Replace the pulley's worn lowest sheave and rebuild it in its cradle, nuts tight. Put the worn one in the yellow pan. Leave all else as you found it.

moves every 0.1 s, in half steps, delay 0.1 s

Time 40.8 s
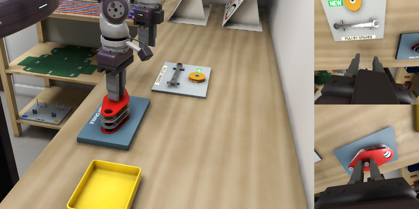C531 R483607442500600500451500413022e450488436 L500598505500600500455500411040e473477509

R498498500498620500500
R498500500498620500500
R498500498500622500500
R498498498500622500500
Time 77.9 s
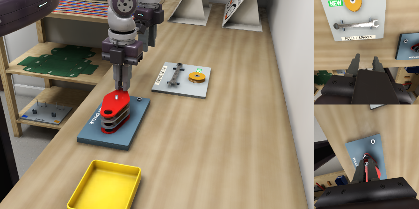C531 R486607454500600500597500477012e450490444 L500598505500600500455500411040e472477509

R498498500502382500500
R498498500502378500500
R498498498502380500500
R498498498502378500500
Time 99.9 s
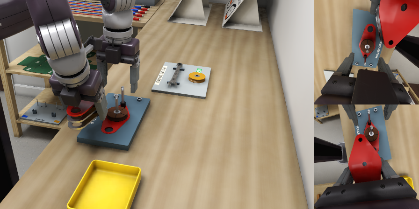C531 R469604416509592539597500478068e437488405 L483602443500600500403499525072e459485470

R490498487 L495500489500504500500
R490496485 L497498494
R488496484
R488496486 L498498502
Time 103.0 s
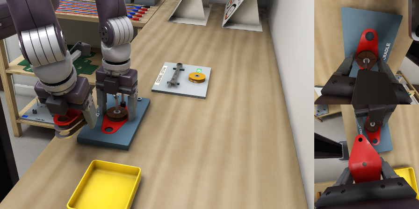C531 R464604408508592539597501478068e434488399 L482621441499600500404499528072e462501464

L498498504498500500460
L498498504498500500460
L498498502500500500460
L500498502500502500490
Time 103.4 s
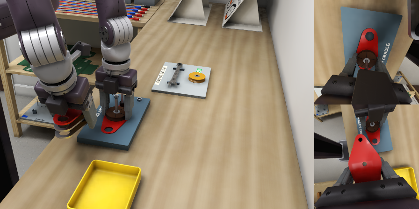C531 R464604408508592539597501478068e434488399 L482621441499600500404500528055e462501464

L500498502500502500490
L500498502500500500490
hold
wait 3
L498484502
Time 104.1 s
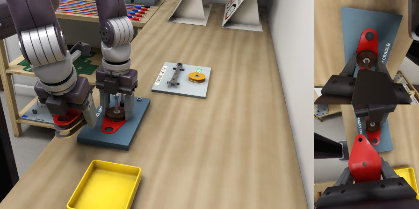C531 R464604408508592539597501478068e434488399 L482621441499600500404499529055e462501464

L498468502
L498456502
L498448504
L500444502
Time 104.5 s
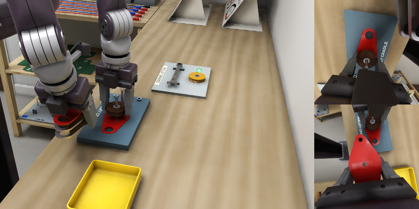C531 R464604408508592539597501478068e434488399 L482616441500600500404500529055e461496465

L500444502
L500454502
L498468504
L500482502
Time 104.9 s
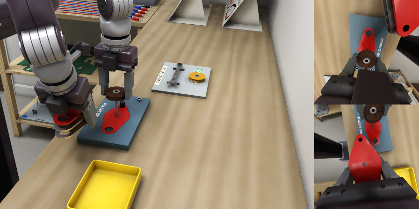C531 R464604408508592539597501478068e434488399 L482605441499600500404500529055e459488468

L498492502
hold
hold
hold
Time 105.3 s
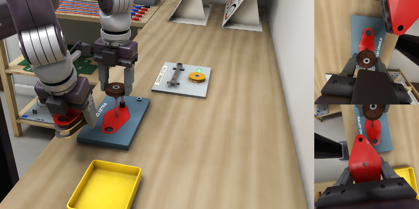C531 R464604408508592539597501478068e434488399 L482602441499600500404499529055e458486469

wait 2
L514498500
L532498498
L555498495
L573500493
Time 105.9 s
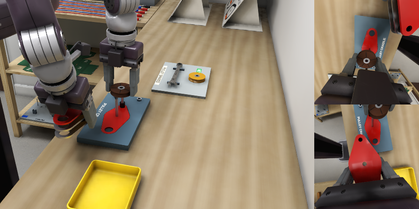C531 R464604408508592539597500478068e434488399 L487602440499600500404499529055e460487469

L590500491
L596506490
L590522491
L573542493
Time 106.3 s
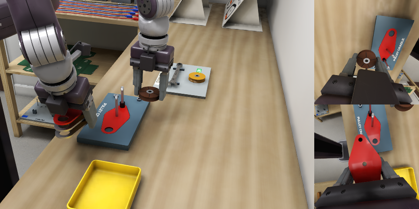C531 R464604408508592539597500478068e434488400 L506604438498600500404498529055e469495470

L553558494
L535568496
L520564498
L512556501
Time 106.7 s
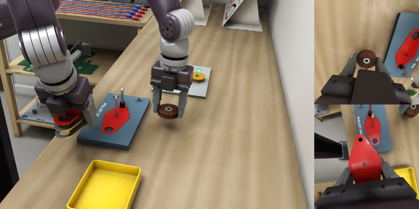C531 R464604408508592539597501478068e434488400 L517617437499600500404499529055e476511469

L506536501
L502522500
L500514500
L498510502
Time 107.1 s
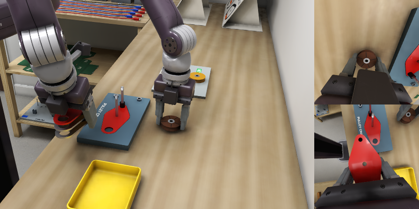C531 R464604408508592539597501478068e434488400 L518624436499600500404499529055e478520469

L498504502
hold
hold
L498500504500500500517
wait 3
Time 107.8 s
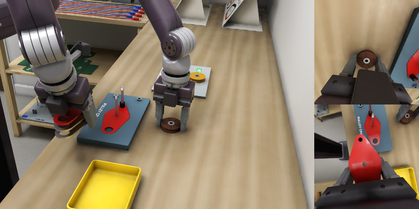C531 R464604408508592539597501478068e434488400 L518625436500600500404500529055e478522469

hold
hold
hold
L500498502
L500492502
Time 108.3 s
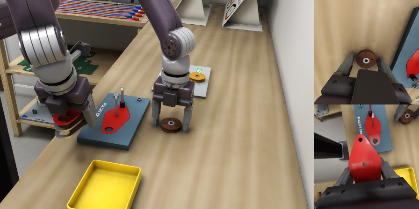C531 R464604408508592539597501478068e434488399 L518625436500600500404500529072e478522469

L500486502
L498474502
L498460502
L502450514
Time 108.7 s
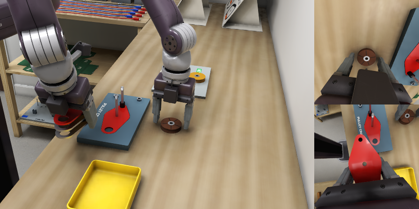C531 R464604408508592539597501478068e434488400 L518622436500600500404500529072e477519469

L510446535
L519458561
L528480584
L533494595500502500500
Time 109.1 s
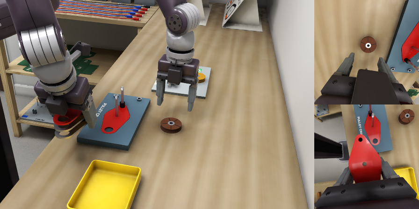C531 R464604408508592539597501478068e434488399 L521613445500600500404500529072e478509473

L534500599
L532500599
L532500599
L532500597500502500500
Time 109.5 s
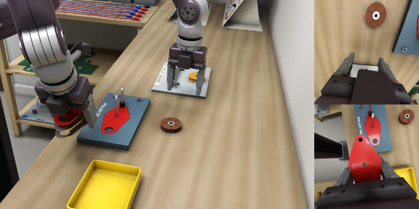C531 R464604408508592539597501478068e434488399 L529613466500600499404500530072e484506485

L532500597
L532500597
L532500597
L531500591
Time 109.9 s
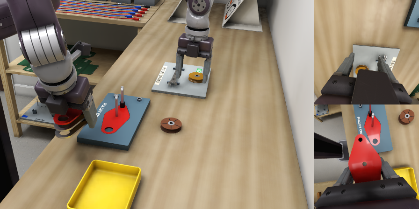C531 R464604408508592539597501478068e434488399 L536613487500600499405500530072e488506498

L526500580502502500500
L520500563
L515500542
L507498525
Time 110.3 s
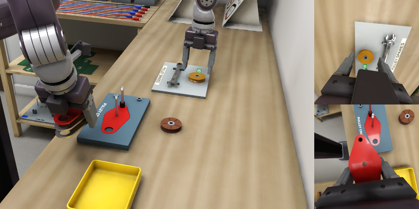C531 R464604408508592539597501478068e434488399 L542614502499600500405499531072e491509508

hold
L498498502
hold
hold
hold
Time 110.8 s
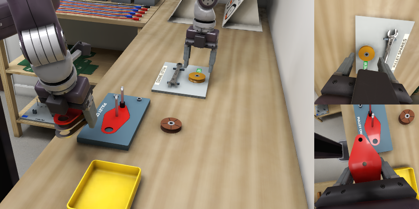C531 R464604408508592539597501478068e434488400 L543614505499600500405499531072e492510510

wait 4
L496498498
hold
hold
hold
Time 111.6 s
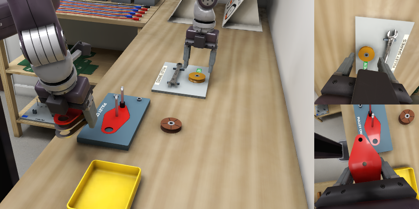C531 R464604408508592539597501478068e434488400 L542614504499600500405499531072e491510509

L498510500
L498524500
L496530500
L496530500
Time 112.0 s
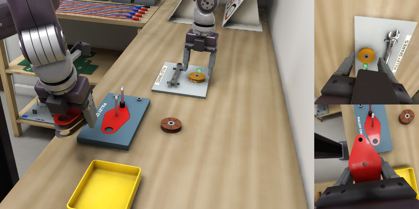C531 R464604408508592539597501478068e434488400 L542617504499600500405499531072e492512509

L498526500
L498520500
hold
L498502502
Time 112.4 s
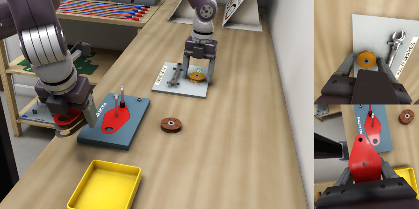C531 R464604408508592539597501478068e434488400 L542623504499600500405499531072e493517509

hold
hold
L498496500500500500460
L498496500500500500460
L498498500500500498460
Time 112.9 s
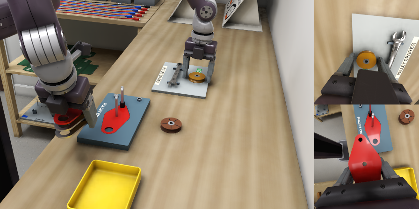C531 R464604408508592539597501478068e434488400 L542623504499600500405499531057e493517509

L498498500500500498490
L496498500500500500490
L496498501500500500490
L498498502
hold
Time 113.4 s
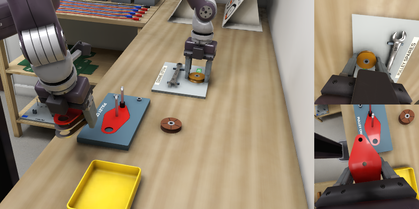C531 R464604408508592539597501478068e434488400 L542623504500600500405500531055e493517509

hold
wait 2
L498488500
L498478500
L498470500
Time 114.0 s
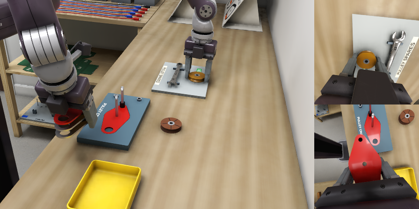C531 R464604408508592539597501478068e434488400 L542622504500600500405500531055e493516509

L494464497
L485454488
L471446474
L452454452
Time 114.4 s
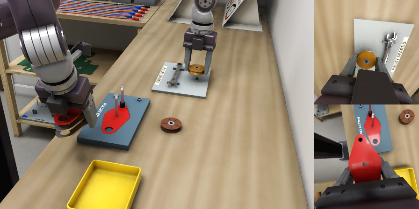C531 R464604408508592539597501478068e434488400 L541614502500600500405500531055e491509508

L434466433
R496496500502500498500 L425472424
L421474422
L421474422
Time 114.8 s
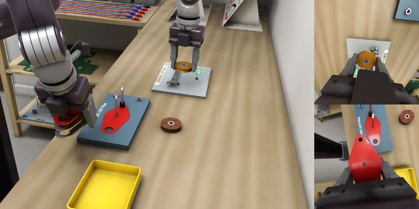C531 R464604408509591540598500478068e434488399 L527607488501600500405500531055e485497500

L423476424
L421480424
L421484422
L421490422
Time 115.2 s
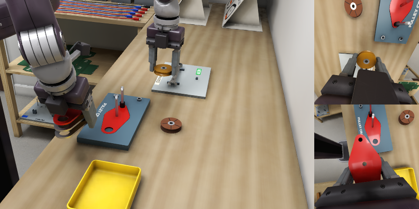C531 R464604408509591540598500478068e434488399 L511602471500600500405500531055e476489490

L423494422
L421498422
L423500422
L428500429
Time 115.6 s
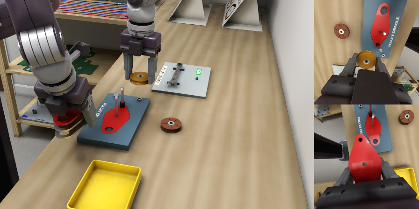C531 R464604408509591540597500478068e434488399 L494602454500600500405500531055e466486479

L439500438
L455500454
L469500470
L484500486
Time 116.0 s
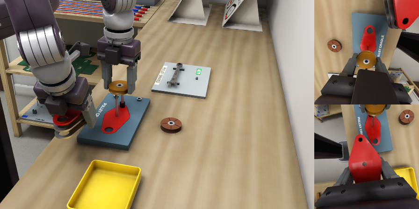C531 R464604408509591540597500478068e434488399 L483602442500600500405500531055e459486470

hold
hold
hold
hold
hold
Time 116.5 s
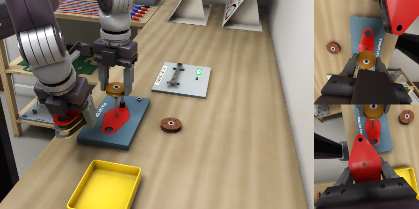C531 R464604408509591540597500478068e434488399 L482602440499600500405500531055e458486469

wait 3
L500498504
hold
L500498504
hold
hold
L498504500
L496512498
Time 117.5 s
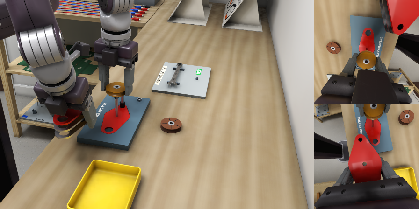C531 R464604408509591540597500478068e434488399 L482602441499600500405500531055e458486469

L496512500
L498508500
L500508502
L500508504
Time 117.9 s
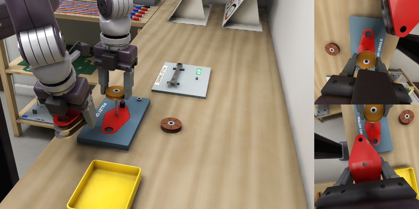C531 R464604408509591540597500478068e434488399 L482605440499600500405500531055e458489468

hold
hold
hold
L498500500
L498504500
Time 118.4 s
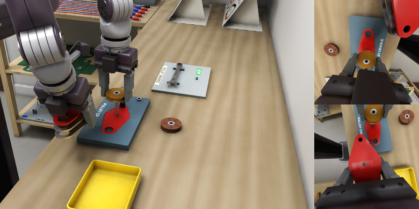C531 R464604408509591540597500478068e434488399 L482606440499600500405500531055e459489468

L498504504
L499502506
L500502504
L500500500
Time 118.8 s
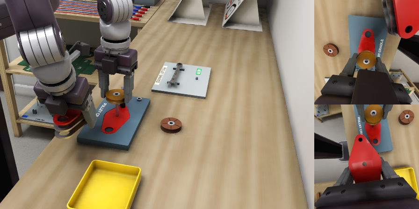C531 R464604408509591540597500478068e434488399 L482607440500600500405500531055e459490468

L498500500
L496500503
L496502503
L500502502
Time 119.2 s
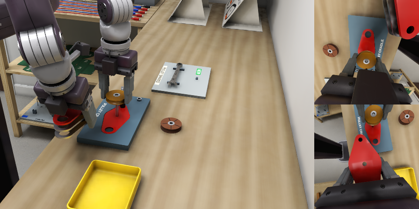C531 R464604408509591540597500478068e434488399 L482608440500600500405500531055e459491467

L500502502
hold
hold
hold
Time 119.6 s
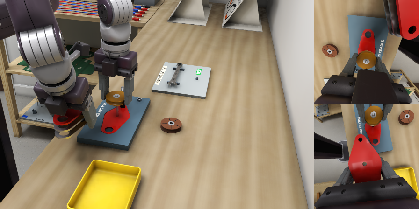C531 R464604408509591540597500478068e434488399 L482609440499600500405500531055e459491467

L498512504
L498526504
L500536502
L500538502
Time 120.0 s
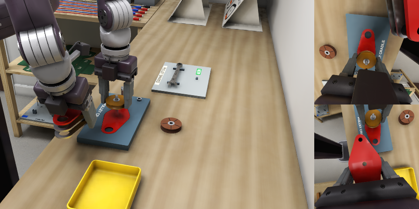C531 R464604408509591540597500478068e434488399 L482612440499600500405499531055e460494466

L498532502
L498524502
L498518502
L500512502
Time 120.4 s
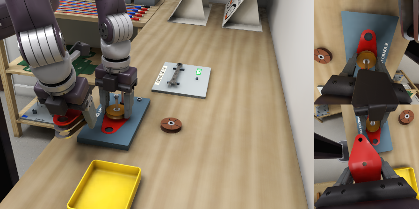C531 R464604408509591540597500478068e434488399 L482620440499600500405499531055e461500464

hold
L500500502
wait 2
L498498502500500500517
hold
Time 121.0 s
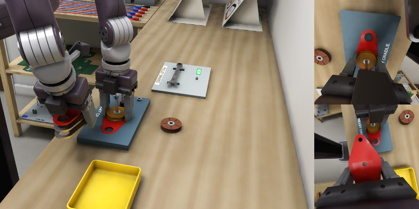C531 R464604408509591540597500478068e434488399 L482621440499600500405500531055e462501464

hold
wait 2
L500496504
L500492504
L498486502
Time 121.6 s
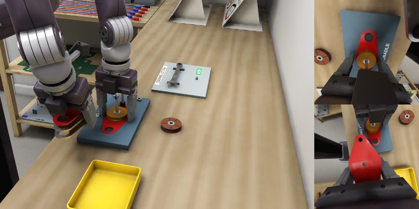C531 R464604408509591540597500478068e434488399 L482620440499600500405499531072e462501464

L498476502
L500462504
L499446506500498500500
L499434506500496500500
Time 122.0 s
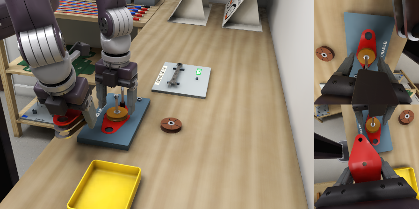C531 R464604408509591540597500478068e434488399 L482614440499600500405500531072e461497465

L497438506500496500500
L500452504
L500472504
L500488502
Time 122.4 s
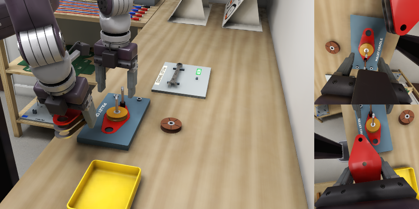C531 R464604408509591540597500478068e434488399 L482603441500600499404500529072e458487469

hold
L498498502
hold
hold
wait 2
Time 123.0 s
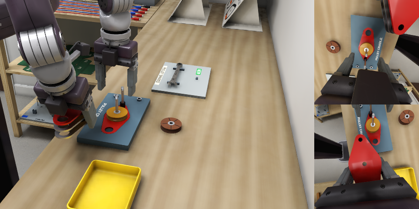C531 R464604408509591540597500478068e434488399 L482602441500600500404500529072e458486469

R503498506 L506498513500474500466
R506498513 L517498526500444500500
R508496517 L529498544500418498500
R508494519 L537498559500404498500
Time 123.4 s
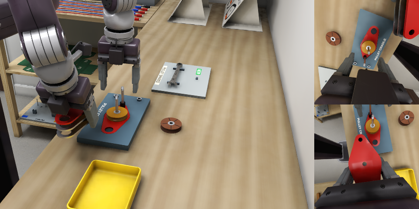C531 R465604409509591540597500478068e435488400 L485602444499600499400499502072e459486471

R508496519 L545498574502396500500
R508496519500500500500 L550500581502394500500
R508496519 L554500583502394498500
R508496517 L554498583502396498500
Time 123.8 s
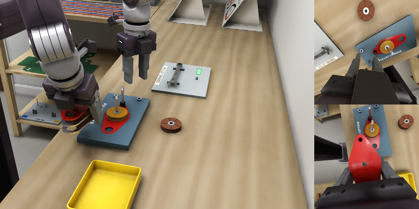C531 R467604413509591540597500478068e436488402 L495602460500600499427499432038e465485480

R508496517 L556498586502396498500
R508496517 L556498586502394498500
R508496517 L556502586502394498500
R508496517 L554508583500396498500
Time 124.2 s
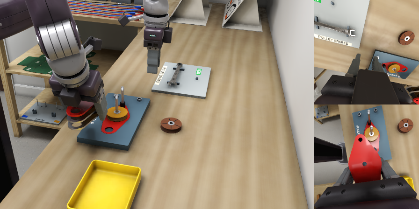C531 R469604417509591540597500478068e437488405 L507602478500600500497500400038e473486491

R508496517500500500500 L553518579500396498500
R506496517 L551528577502396500500
R506496517 L546532568502394500500
R508496517 L538530555502398498500
